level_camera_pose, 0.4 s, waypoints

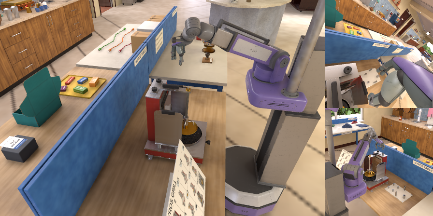R 75 497 1118, 0 100 0, -41 0 91, 61, tips 15 10 122, 24 85 123, 6 85 123, -8 31 78, -18 32 70. Base. Camera 1021, 0 59 81, 100 1 0
R519624529500600500459500591061t500500500i500500500m500500500r500500500l500500500 B500500500

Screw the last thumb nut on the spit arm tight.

done
